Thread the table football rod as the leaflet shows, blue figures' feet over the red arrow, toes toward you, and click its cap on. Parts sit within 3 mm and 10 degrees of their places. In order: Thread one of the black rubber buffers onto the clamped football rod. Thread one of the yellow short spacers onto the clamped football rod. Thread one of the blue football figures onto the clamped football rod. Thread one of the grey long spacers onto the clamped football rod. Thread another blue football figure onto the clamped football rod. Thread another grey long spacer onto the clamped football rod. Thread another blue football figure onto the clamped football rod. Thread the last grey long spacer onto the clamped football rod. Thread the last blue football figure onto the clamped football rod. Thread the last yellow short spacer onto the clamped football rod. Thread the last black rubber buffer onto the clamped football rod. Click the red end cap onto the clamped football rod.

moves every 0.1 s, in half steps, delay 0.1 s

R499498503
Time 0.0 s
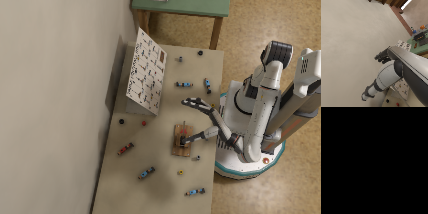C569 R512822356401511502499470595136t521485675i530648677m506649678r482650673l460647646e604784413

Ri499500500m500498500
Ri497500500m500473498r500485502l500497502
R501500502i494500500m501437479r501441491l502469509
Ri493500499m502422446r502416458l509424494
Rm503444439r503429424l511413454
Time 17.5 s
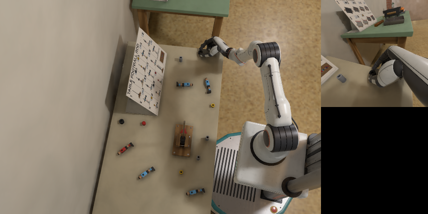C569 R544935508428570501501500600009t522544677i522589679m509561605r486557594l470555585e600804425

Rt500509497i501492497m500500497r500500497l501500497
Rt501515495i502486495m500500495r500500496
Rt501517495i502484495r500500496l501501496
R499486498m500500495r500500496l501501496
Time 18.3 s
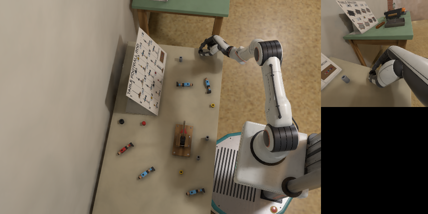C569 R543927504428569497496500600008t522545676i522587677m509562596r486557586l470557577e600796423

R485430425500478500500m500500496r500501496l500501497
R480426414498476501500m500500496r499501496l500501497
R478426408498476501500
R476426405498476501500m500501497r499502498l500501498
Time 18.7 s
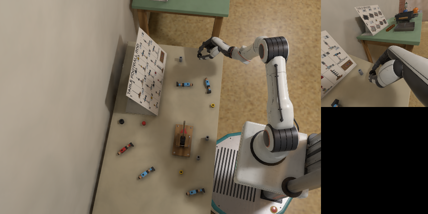C569 R539912487429570487481499598008t522546676i522587677m509562591r486558581l469559574e600779416

R477424404498474501500
R477426404498472501500
R477428404498472501500m500501499r500502499
R477428404496472501500
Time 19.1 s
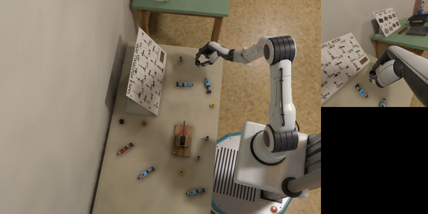C569 R534896465433570475464499593008t521546676i522587677m510563589r486560580l469559573e600763405

R477428404496470501500
R476428402498468501500
R478428401498466501500
R479430403498464501500
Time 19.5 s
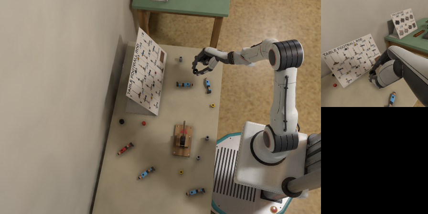C569 R530880444440570461446499584009t521546676i522587677m510564589r486561580l469559572e599751391

R479432403498464501500
R477430399498466501500
R478430401497468499500
R477428399496470501500
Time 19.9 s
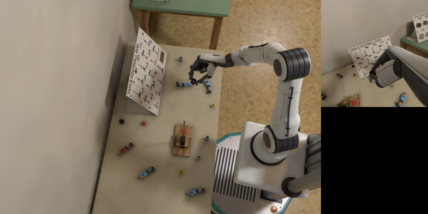C569 R525865422451570448427500569009t521546676i522587677m510564589r486561580l469559572e599741375

R478432401497472502500
R477430399498472501500
R478432401498474501500
R478438408498476501500
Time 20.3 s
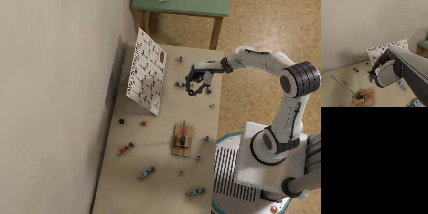C569 R520851400461570440416500554009t521546676i522587677m510564589r486561580l469559572e601735357

R481442416497480502500
R483450429496482501500
R486462441497484499500
R487474456498486501500
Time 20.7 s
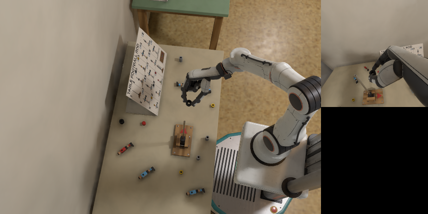C569 R517840384470570435409500542009t521546676i522587677m510564589r486561580l469559572e605733345

R489482466498490501500
R494490480498494501500
hold
hold
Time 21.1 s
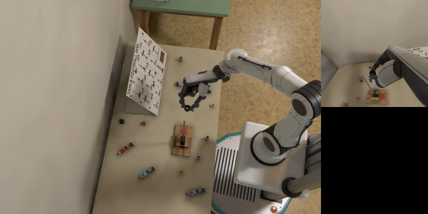C569 R515838379473570434407500538009t521546676i522587677m510564589r486561580l469559572e605733343

R501500502498500501500
hold
R499498496
R496498483
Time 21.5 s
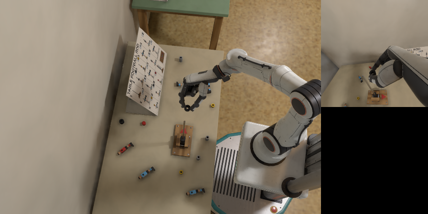C569 R515838379473569433407500538009t521546676i522587677m510564589r486561580l469559572e605733343

R494498470
R492500460
R489502456
R490504461
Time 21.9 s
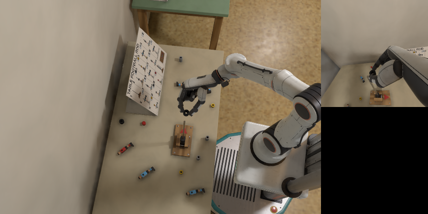C569 R513838372473569433407500538009t521546676i522587677m510564589r486561580l469559572e608733339

R493504468
R494506477
R495506486
hold
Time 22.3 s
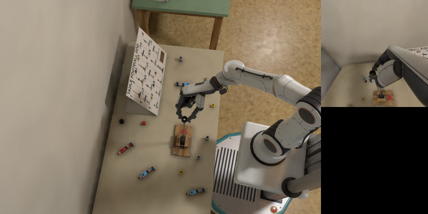C569 R512840366473569433407500538009t521546676i522587677m510564589r486561580l469559572e609733337

hold
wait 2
R503500501500498500500
hold
R501500502
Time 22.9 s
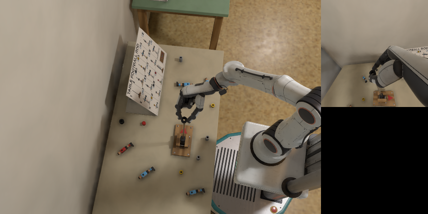C569 R512840366473569433407500537009t521546676i522587677m510564589r486561580l469559572e609733338

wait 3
R500500500
R500502500
R500506500
R500508500
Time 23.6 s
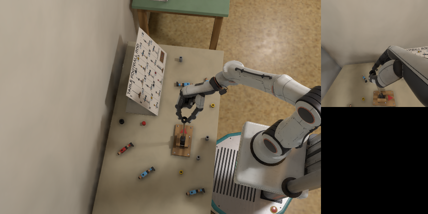C569 R512840366473569433407500537009t521546676i522587677m510564589r486561580l469559572e608733338

R500510500
R503508501
R503508501
R500508500t502517495i502486496
